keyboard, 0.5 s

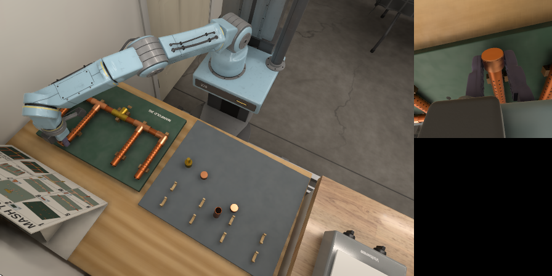R -429 829 414, -4 100 -7, -88 -1 47, 26. Base. Camera 883, 6 88 47, 100 -7 0

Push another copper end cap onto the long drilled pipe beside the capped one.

> d1 f4 w1 x25
